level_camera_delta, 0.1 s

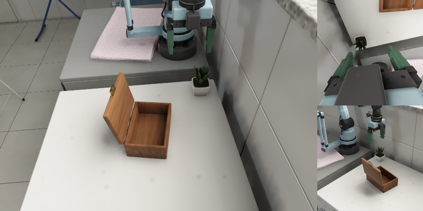R 68 371 580, -1 100 0, -100 -1 -1, 94. Camera 555, -4 72 69, 100 5 0

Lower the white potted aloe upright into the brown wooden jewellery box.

R536527515501501499500
